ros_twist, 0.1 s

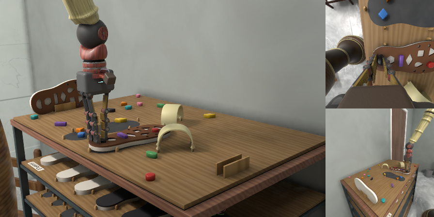R 506 79 57, -1 0 -100, 99 -11 -1, 19. Base. Camera -96 -752 369, 70 67 -24, 69 -72 -3

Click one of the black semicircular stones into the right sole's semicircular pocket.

twist: {linear: {x: -0.001, y: -0.008, z: -0.030}, angular: {x: 0.00, y: 0.00, z: 0.00}}
gripper: {position: 0.034}
cmd_vel: {linear: {x: 0.000, y: 0.000}, angular: {z: 0.00}}
